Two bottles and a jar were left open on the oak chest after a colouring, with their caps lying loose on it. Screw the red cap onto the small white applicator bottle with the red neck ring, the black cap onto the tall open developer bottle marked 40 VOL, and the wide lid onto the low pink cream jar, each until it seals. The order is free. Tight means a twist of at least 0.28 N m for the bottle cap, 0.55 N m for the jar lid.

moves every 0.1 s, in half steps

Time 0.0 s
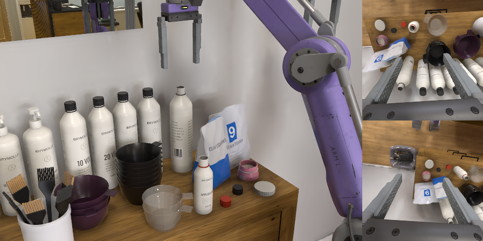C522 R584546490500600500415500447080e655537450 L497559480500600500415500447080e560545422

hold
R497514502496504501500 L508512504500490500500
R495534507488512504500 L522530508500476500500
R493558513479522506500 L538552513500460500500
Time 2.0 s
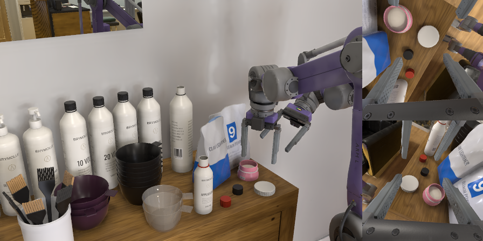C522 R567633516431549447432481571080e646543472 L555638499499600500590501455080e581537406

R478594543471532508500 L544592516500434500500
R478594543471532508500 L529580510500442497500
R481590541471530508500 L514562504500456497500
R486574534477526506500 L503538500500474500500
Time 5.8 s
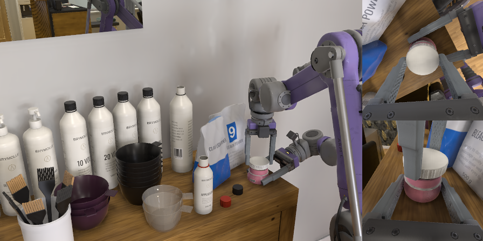C522 R555661516414529459457500590067e631564498 L558649517500600500600500502062e576543427

hold
hold
hold
L500502500
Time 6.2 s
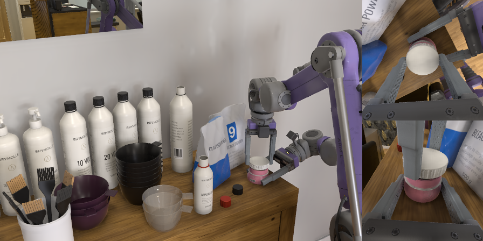C522 R555661516414529459457500590067e631564498 L558649517500600500600500502062e576543427

L500506500
L500510500
L500512500
L500512500
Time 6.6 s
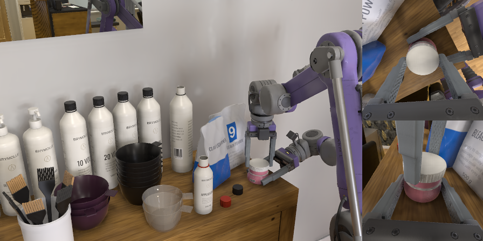C522 R555661516414529459457500590067e631564498 L558652517500600500600500502062e576543428

L500512500
L500512500498502501500
L500508500498522501500
L500502500500548500500
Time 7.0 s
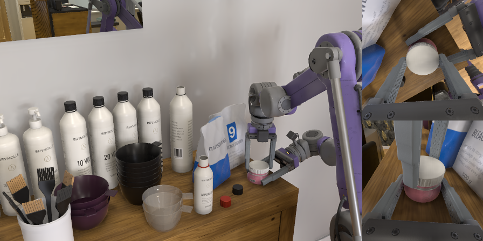C522 R555661516414529459457500590067e631565498 L558653517500600500600500491062e576543429

L500504500500578500500
L500504500500602500500
L500504500500612500500
L498502501500614500500
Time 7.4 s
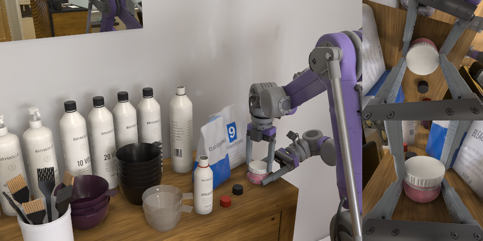C522 R555661516414529459457500590067e631565498 L558653517500600500568500427062e576543429

L498502501500614500500
L498502501500614500500
L498502501500614500500
L500502503500614500500
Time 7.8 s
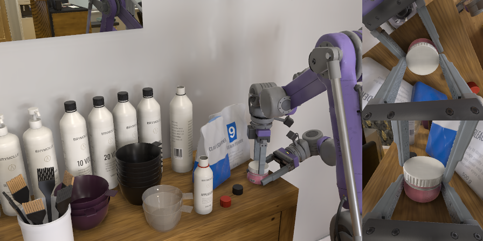C522 R555661516414529459457500590067e631565498 L558653517500600500491500400062e576543429

R502500499 L500502503500614500500
L500502503500614500500
L500502503500614500500
L500502503500614500500
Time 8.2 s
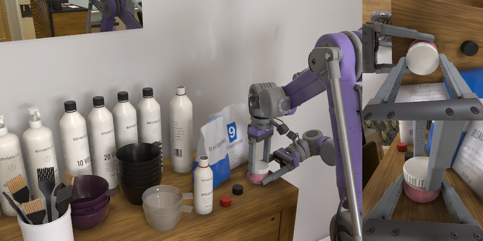C522 R555661516413529459457501590067e631565498 L558653517500600500420500440062e576544429

L500502503500614500500
L501502502500612500500
L501502502500612500500
L501502502500614500500
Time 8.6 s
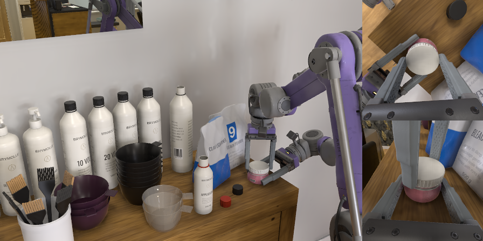C522 R555661516413529459457500590067e631565498 L558654517500600500402500518062e576544429

L501502502500614500500
L501502502500614500500
L501502502500614500500
L501502502500612500500
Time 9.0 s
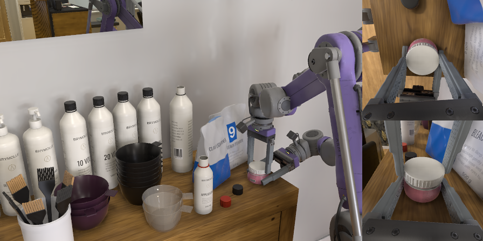C522 R555661516413529459457500590067e631565498 L558654517500600500447500585062e576544429

L501502502500606500500
L501502502500596500500
L501502502500578500500
L501502502500558500500
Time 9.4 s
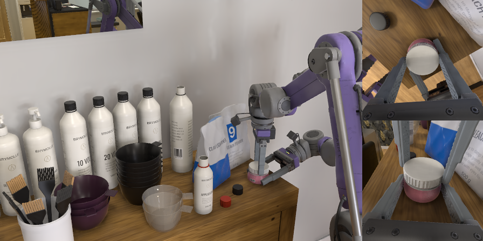C522 R555661516412529462460500592067e631564498 L558654518500600500505500600062e576544429

L502502499500542500500
L502502499500536500500
L500502500500526500500
hold
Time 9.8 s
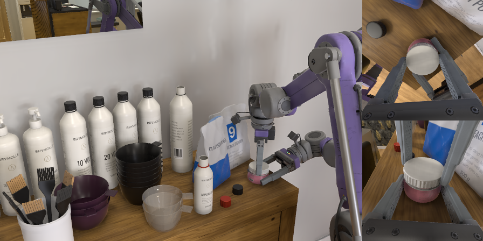C522 R555661516411529464462500593065e632564497 L558654518500600500520500598062e576544429

hold
R500500497500486500515 L502502499500512500517
hold
hold
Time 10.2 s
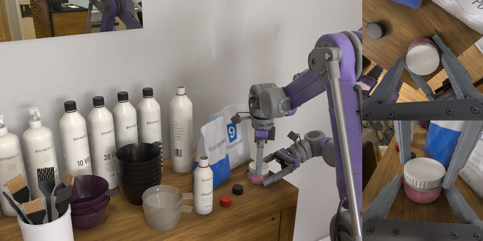C522 R555661516413529461460500591080e631564497 L558654517500600500522500597078e576544429

R500500500
hold
hold
R522494508 L500486500500480497500
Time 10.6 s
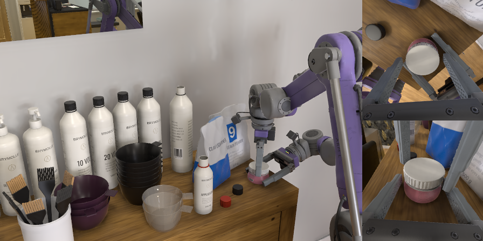C522 R555661516414529459457500590080e631564498 L559654517500600500523500597079e576544429

R545488521 L499474498501454494500
R568482530 L496464495501430494500
R576478531 L493462491501414494500
R564470516502504499500 L485466481502404493500
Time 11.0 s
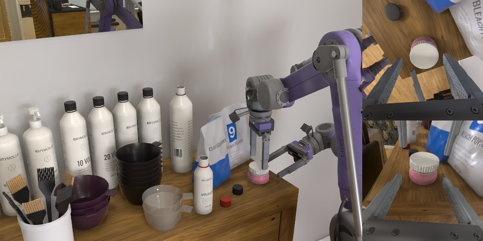C522 R569657522414529459457500590080e638562498 L557646516504600502469499595079e576542425

R538460493500510497500 L476474473502400493467
R511448463501516494500 L467484465500400497500
R491438441502520493500 L462492459500400500500
R480434424502522493500 L459498456500398500500
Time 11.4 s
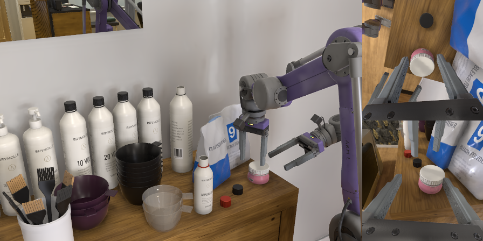C522 R571645514411534470469501595080e644549484 L550643508503600506413500550048e577539416

R479436417502522493488 L458500454500398500500
R477444411502524493500 L455500454500398500500
R478456408502524493500 L455500454500400500500
R478468405502522493500 L457500452500400500500
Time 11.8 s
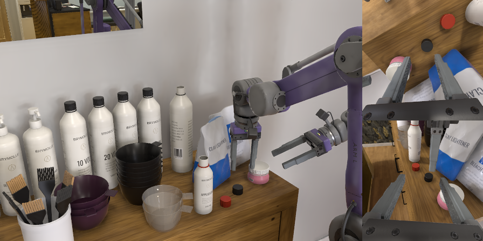C522 R566634494409539486485500599068e654537454 L541643498499600507403500477046e579537409

R480478408501520494500 L458500454500398500500
R484484426500516497500 L458500454498398501500
R490490449500510497500 L459504456497400500500
R493496475 L464512462499400498500
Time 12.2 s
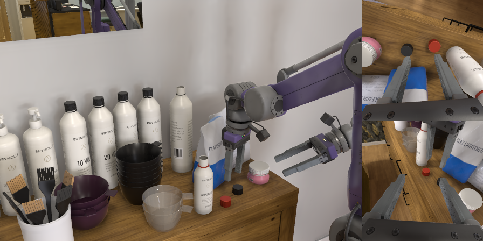C522 R564631480410543496495500600068e670536436 L532644488495600504444500417046e580537405

R497498493500502500500 L471520470500400500500
L480530478500402500500
L488536484498408501500
L493536491498426501500
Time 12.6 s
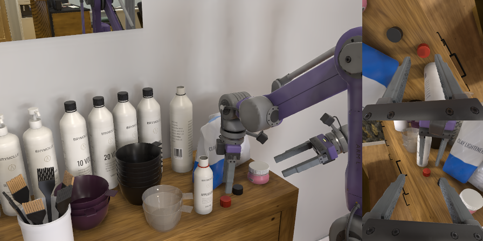C522 R563631480409542496496500600068e672537435 L529650484493600499510500400046e579537408

L498528497500448500500
L499516498500472500500
hold
hold
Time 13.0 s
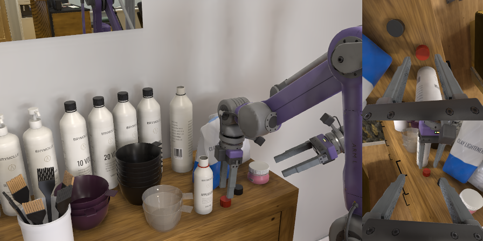C522 R563631480409542496496500600068e672537435 L528653483493600498527500404046e577538411

hold
L501518502
L501534502
L500540500
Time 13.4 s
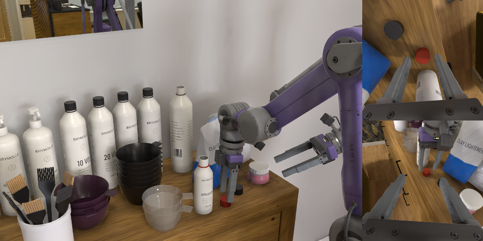C522 R563631480409542496496500600068e672537435 L529658484493600498527500404046e576539413

L500536500
L500522500
hold
hold
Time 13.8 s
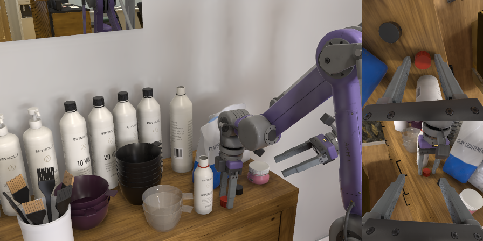C522 R563631480409542496496500600068e672537435 L528662484493600498527500404046e574540416

L500500500500500500472
L500500500
hold
hold
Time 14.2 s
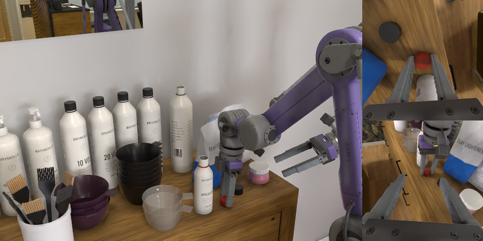C522 R563631480409542496496500600068e672537435 L529662484493600498527500404031e574540416

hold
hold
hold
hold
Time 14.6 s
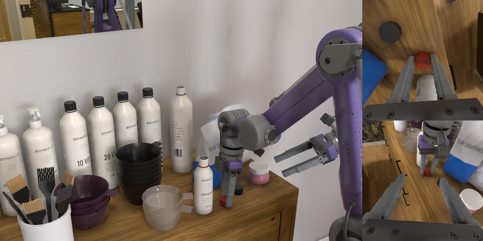C522 R563631480409542496496500600068e672537435 L529662484493600498527500404030e574540416

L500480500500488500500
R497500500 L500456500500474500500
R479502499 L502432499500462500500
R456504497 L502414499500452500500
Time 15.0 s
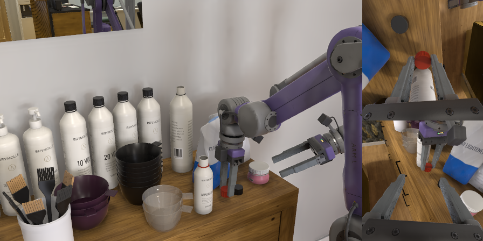C522 R560631480409542496496500600068e671536437 L529651483494600496547500412031e577538411

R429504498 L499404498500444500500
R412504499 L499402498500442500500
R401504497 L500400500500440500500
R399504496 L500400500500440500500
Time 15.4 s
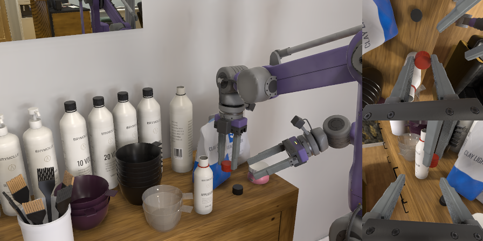C522 R541632479409542496496500600068e659536448 L529630483496600494579500439031e582536403

R402504496 L496406498500442500500
R411504497 L486416496500442500500
R429504498 L466438489500442500500
R450502499 L445462482500444500500
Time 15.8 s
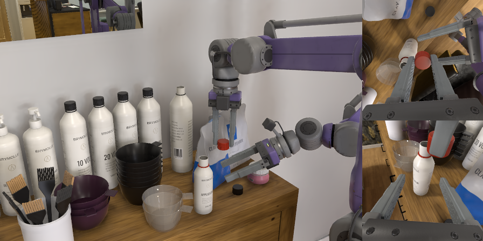C522 R524633478410542496496500600068e646538455 L524614482499600493597499478030e583536401

R474500500 L433484480500450500500
L435498480500458503500
L456512487500470503500
L477520493500482500500
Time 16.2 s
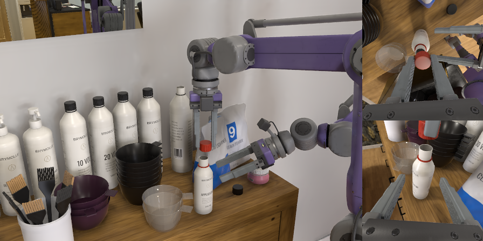C522 R522633478409542496496500600068e644539456 L512614478500600493600500505030e581537404

L490516497500492500500
hold
hold
L502500499500500500500
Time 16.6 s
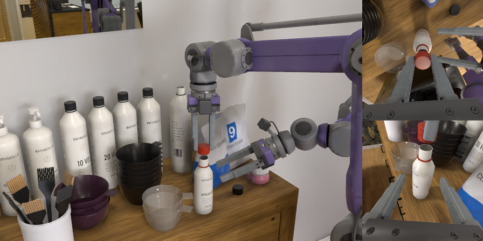C522 R522633478409542496496500600068e644539455 L512616478500600493600500508030e580537405

R497502500
R482508499 L500510500
R463514499 L500520500
R454516501 L498516501
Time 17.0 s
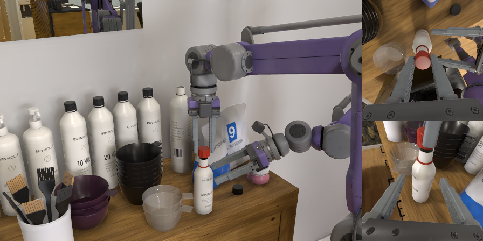C522 R517635478409542496496500600068e640540457 L512618478501600493600500508030e580537405

R454516501 L498506501
R460516498
R465514497
R479508499
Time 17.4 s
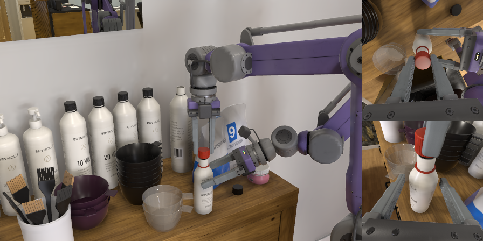C522 R509638477409542496496500600068e631543459 L512618478501600493600500508030e579537406

hold
hold
R502500499500500500468
R500500500
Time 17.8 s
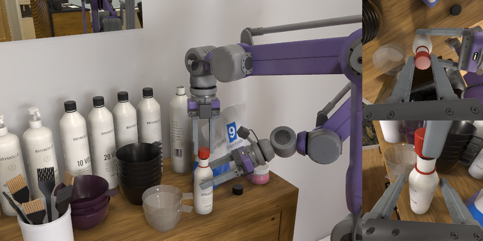C522 R509638477409542496496500600067e631544459 L512618478501600493600500508030e579537406

hold
hold
hold
hold
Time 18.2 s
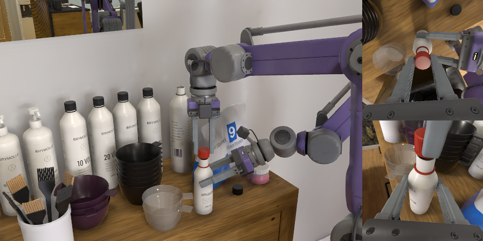C522 R508638477409542496496500600050e631544459 L512618478501600493600500508030e579537406

hold
hold
L500504500
L500508500
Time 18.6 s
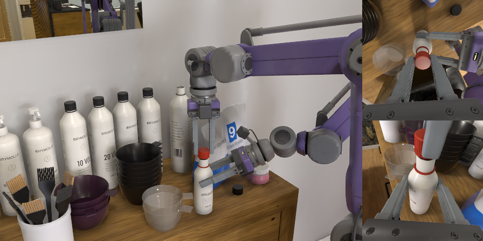C522 R508638477409542496496500600050e631544459 L512619478501600493600500508030e579537406

L500510500
L500512500
L500512500
L500512500
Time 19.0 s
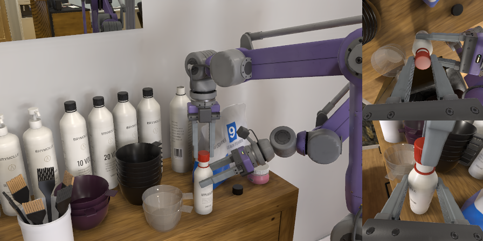C522 R508638477410542496496500600050e631544459 L512621478501600493600500508030e579537406

L500512500
L500512500
L500510500500506500500
L500506500500526500500
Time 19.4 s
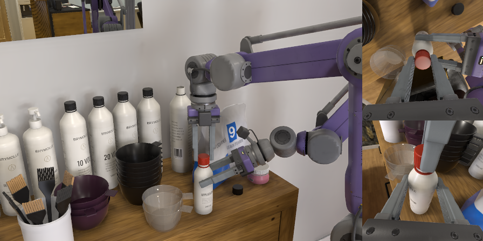C522 R508638477409542496496500600050e631544459 L512623478500600493600500504030e579537406

L500504500500550500500
L502504499500580500500
L502504499500602500500
L502504499500612500500
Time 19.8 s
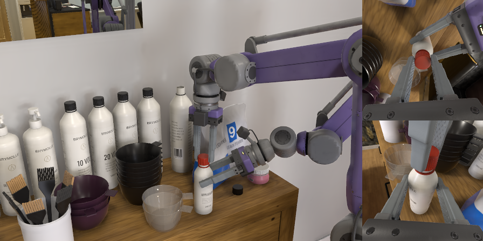C522 R509638477409542496496500600050e631544459 L512624477496600494584500446030e580537405

L500504500500614500500
L500504500500616500500
L500504500500616500500
L500504500500614500500
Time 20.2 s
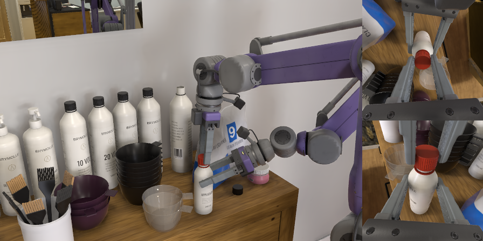C522 R509638477409542496496500600050e631544459 L512624477493600499516500401030e582536402

L500504500500614500500
L499504498500614500500
L500504500500614500500
L500504500500616500500
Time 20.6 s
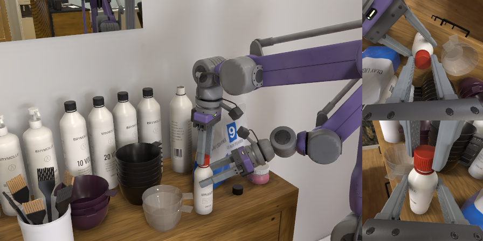C522 R509638477409542496496500600050e631544459 L512624477494600504438500422030e584536401

L500504500500616500500
L498504501500614500500
L498504501500614500500
L498504501500614500500
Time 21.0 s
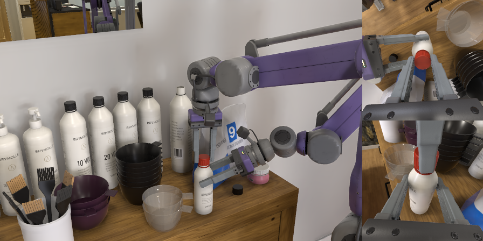C522 R509638477410542496496500600050e631544459 L512624477499600507400500494030e584536401

L498504501500614500500
L498504501500616500500
L498504501500616500500
L498504501500614500500
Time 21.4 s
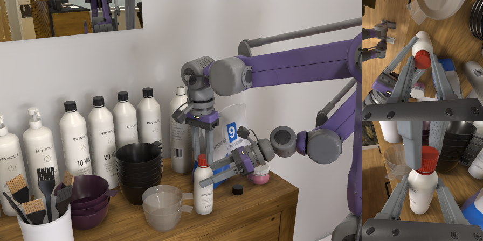C522 R509638477410542496496500600050e631544459 L511624477505600505428500570030e581536404

L498504501500610500500
L498504501500598500500
L501504502500580500500
L500504500500558500500
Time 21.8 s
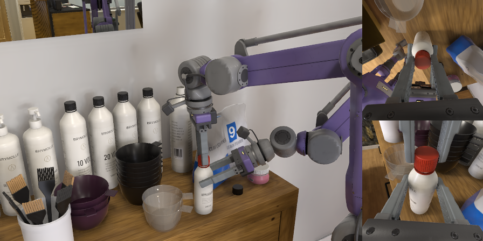C522 R509638477409542496496500600050e631544459 L511624477507600501485500599030e579537406

L500504500500538500500
L500504500500524500500
L500504500500516500500
hold
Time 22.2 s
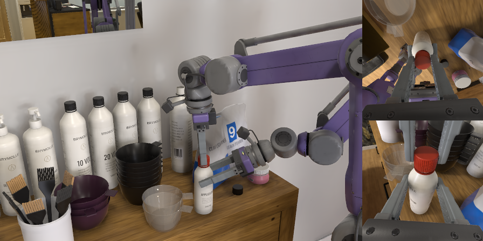C522 R509638478409542499499500600050e631543459 L511624477507600501497500600030e579537406

hold
L500500500500500500500
hold
hold
